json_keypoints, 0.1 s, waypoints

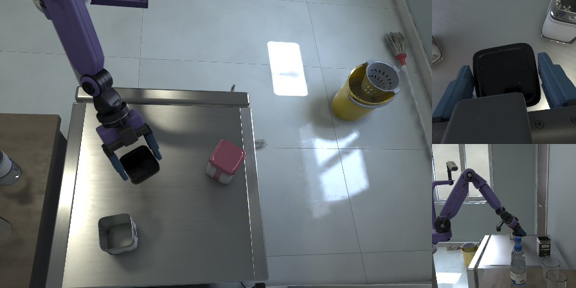R 542 255 990, 53 36 -76, 55 -83 -1, 81. Camera 813 323 1726, -40 14 -91, 5 99 14
{"arm": {"points": [478.5, 211.1, 1081.6, 514.4, 296.8, 990.4, 570.4, 212.8, 989.3]}}

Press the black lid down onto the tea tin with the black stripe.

{"arm": {"points": [563.9, 194.2, 1091.7, 623.1, 262.0, 1000.3, 651.5, 175.7, 999.8]}}
